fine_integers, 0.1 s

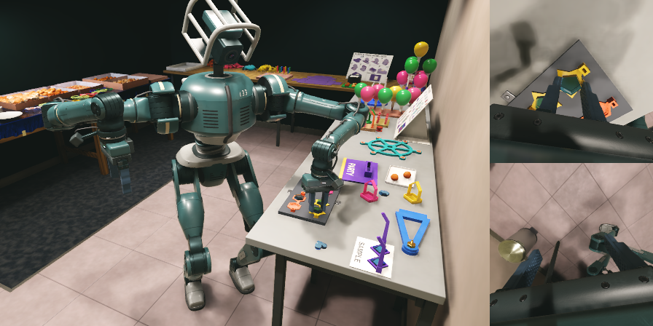R 356 -386 920, 0 0 -100, -97 -25 0, 100. L 424 215 740, 0 0 -100, -19 -98 0, 31. Base. Camera 1225 -365 1349, -84 33 -42, 36 93 1
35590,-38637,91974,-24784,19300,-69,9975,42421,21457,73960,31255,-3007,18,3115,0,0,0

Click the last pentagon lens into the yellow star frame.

35585,-38643,91978,-24781,19287,-66,9975,42417,21454,73004,31257,-3009,23,86,8,-5,0
